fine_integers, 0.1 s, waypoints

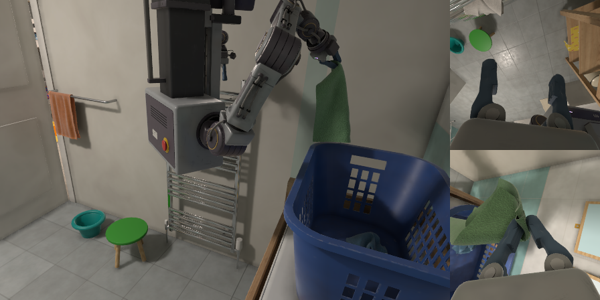R 440 -211 1448, 82 -4 -58, 57 -3 82, 3. L 353 369 1324, 0 0 -100, 0 -100 0, 72. Base. Camera -338 -828 1517, 48 79 -39, 86 -51 4
43971,-21103,144781,16771,15986,8280,346,35327,36869,132375,31412,1,14,7200,0,0,0

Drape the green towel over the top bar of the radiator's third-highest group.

44014,-21072,144824,16765,15986,8287,598,35289,36924,132438,31417,1,-4,7200,-2135,11041,1310
